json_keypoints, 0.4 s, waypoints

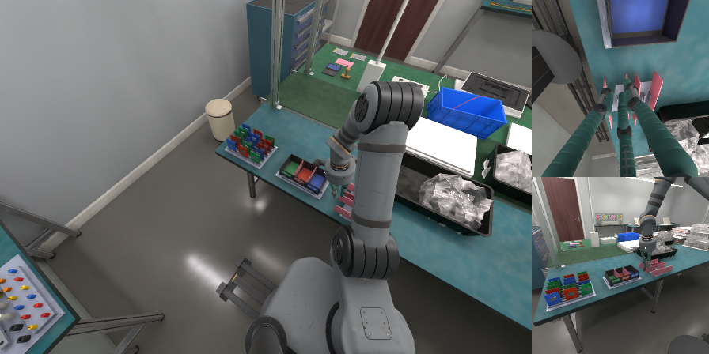R 488 170 846, 9 -24 -97, 78 62 -8, 19. Base. Camera -2 207 1584, 45 30 -84, 56 -83 0
{"arm": {"points": [477.5, 199.7, 962.0, 473.0, 158.3, 847.7, 503.7, 182.6, 844.5]}, "base": [0.0, 0.0, 0.000]}

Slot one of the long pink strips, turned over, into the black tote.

{"arm": {"points": [457.7, 147.7, 954.9, 443.6, 99.6, 844.1, 481.8, 108.5, 842.3]}, "base": [0.0, -0.3, 0.000]}
